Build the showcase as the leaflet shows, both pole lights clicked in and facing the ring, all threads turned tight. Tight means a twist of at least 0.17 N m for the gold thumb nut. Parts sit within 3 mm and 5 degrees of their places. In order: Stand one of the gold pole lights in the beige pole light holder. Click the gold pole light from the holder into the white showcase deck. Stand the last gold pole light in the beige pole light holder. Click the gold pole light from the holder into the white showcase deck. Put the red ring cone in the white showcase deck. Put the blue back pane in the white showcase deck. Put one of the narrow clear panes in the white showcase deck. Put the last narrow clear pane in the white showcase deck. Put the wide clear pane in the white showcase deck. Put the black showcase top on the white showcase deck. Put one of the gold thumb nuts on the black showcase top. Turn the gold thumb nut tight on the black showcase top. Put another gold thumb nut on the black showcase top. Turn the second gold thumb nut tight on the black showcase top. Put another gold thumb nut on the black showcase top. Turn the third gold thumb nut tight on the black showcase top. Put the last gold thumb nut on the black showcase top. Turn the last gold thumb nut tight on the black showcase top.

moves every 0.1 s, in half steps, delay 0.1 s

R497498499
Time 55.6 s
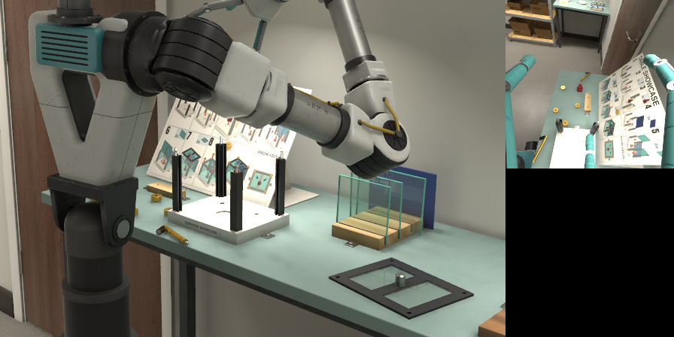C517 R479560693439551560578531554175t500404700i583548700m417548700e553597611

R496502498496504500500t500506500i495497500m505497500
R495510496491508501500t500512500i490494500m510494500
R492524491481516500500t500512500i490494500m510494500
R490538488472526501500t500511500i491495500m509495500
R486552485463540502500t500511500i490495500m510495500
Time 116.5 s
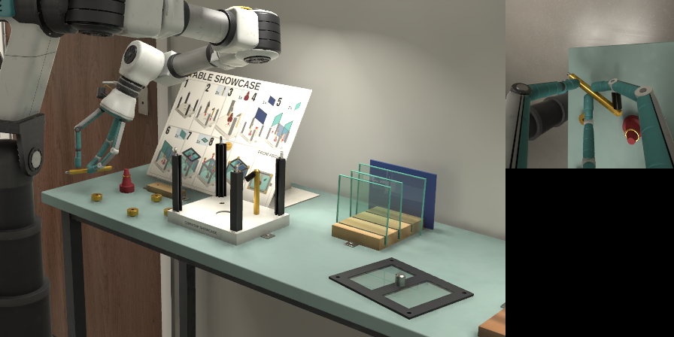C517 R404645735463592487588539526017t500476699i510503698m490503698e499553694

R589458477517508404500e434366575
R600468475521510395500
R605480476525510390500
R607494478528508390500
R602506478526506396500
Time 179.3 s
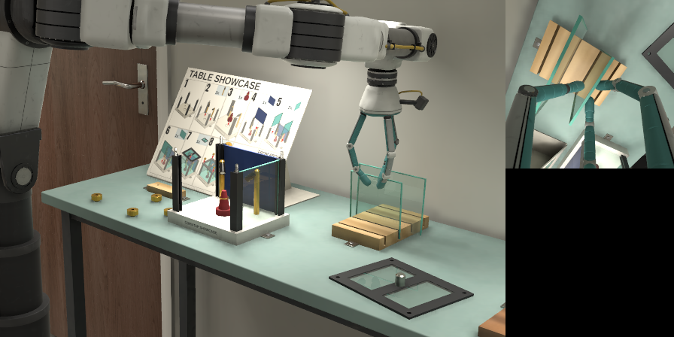C517 R564631668500600500434500425017t500485700i513508699m487507699e521545589

Rt500505500i496498500m504498500
Rt500505500i496498500m504498500
Rt500505500i496497500m504498500
Rt500500499i496497500m504497500
Ri495497500m500499500
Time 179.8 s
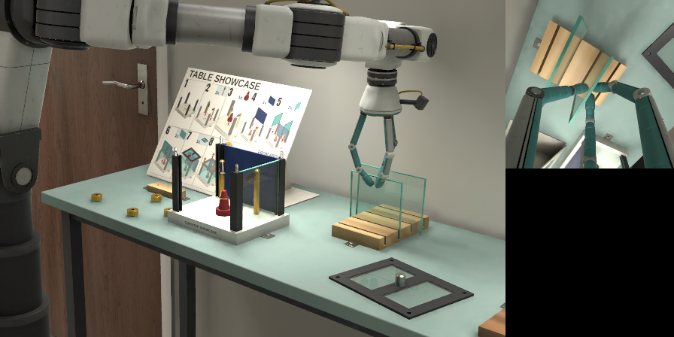C517 R564631668500600500434500425006t500491700i508505700m492505700e521545589

Ri495496499
Rt500506498i494496497m506496497
Rt500516494i483490491m519489491
Rt500525489i472483483m530483484
Rt500527488i469481481m532481482
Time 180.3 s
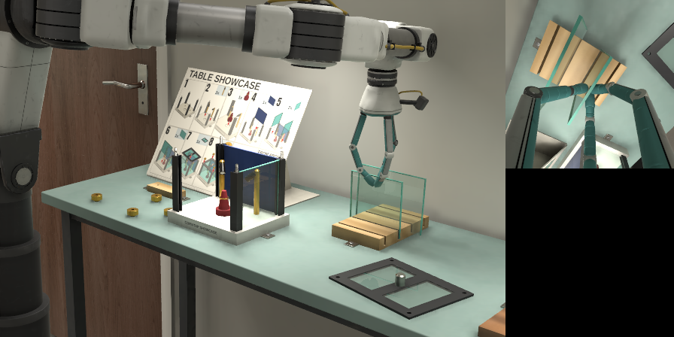C517 R564631668500600500434500425000t500491698i504503699m495503698e521545589

hold
R496488500m531481482
R496470500
R497454499
R496448498
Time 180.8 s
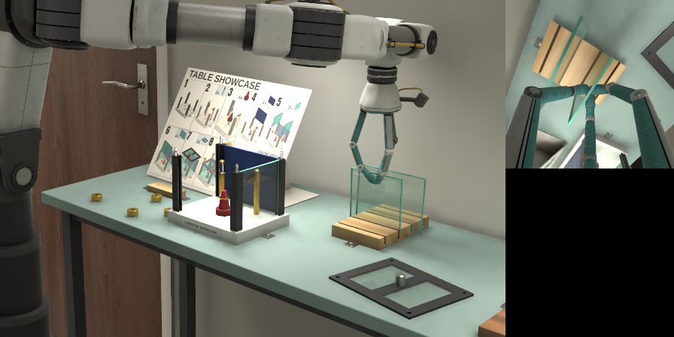C517 R564627668500600500434500425000t500492698i503503699m496503698e521544589

R496456498e501480497
hold
hold
hold
R496496500
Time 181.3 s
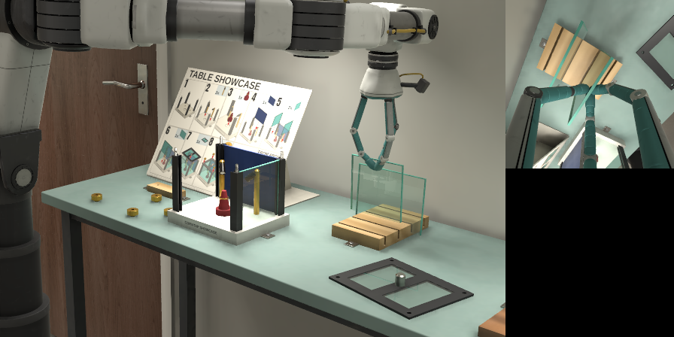C517 R564622667500600500434500425000t500492698i503503699m496503698e522541588

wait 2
R497472499
R497444499
R496410500
R488390503500496500500
R464384511500484500500
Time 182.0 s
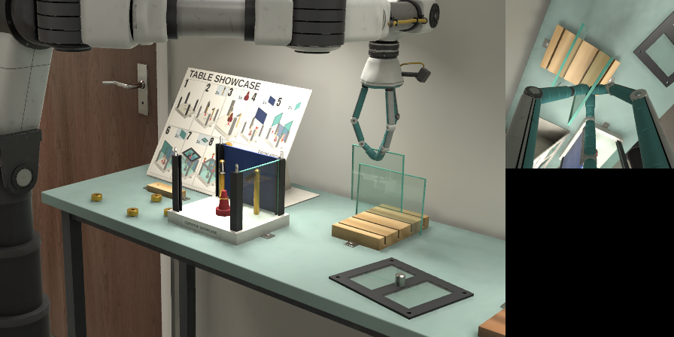C517 R564615667500600500434500425000t500492698i503503699m496503698e522538588

R437390521498472501500
R408410530497458502500
R389426537497448502500
R378442539497442502500
R375450541497440502500
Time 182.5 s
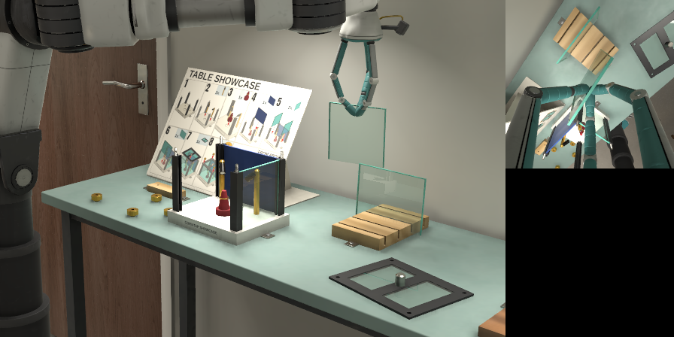C517 R548592673500600499456499410000t500492698i503503699m496503698e521529590

R378456539497442502500e497478525
R384460538497444502500
R400470533499452503500
R417478526499462503500
R441486519499472503500
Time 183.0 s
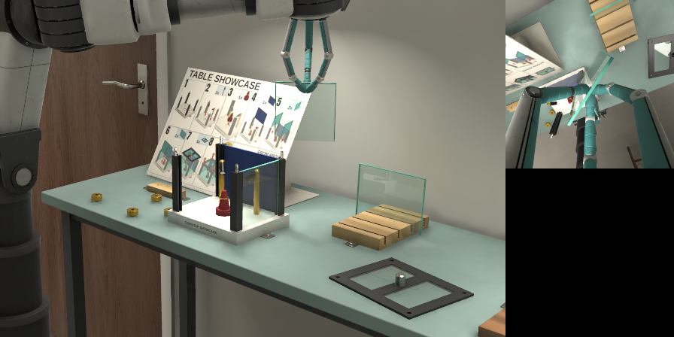C517 R523584681500600497497497400000t500492698i503503699m496503698e521525596

R458488512499480503500
R458490512499480503500
R449490516499476503500
R427488523499466503500
R406488531499456503500
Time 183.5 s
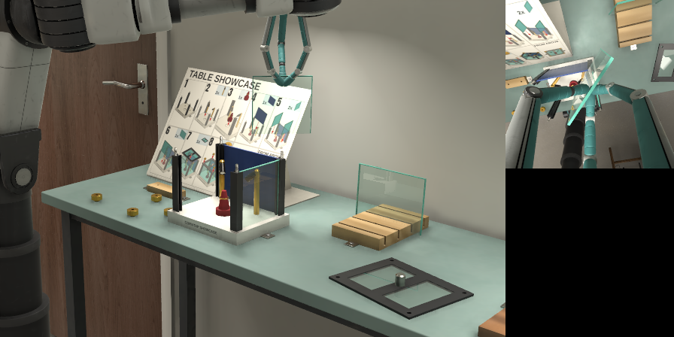C517 R514582684499600496513497401000t500492698i503503699m496503698e520525600

R387488538499448503500
R375492541498440504500
R369496543498438504500
R370504542498438504500e478494578
R383514539499444506500e478500571
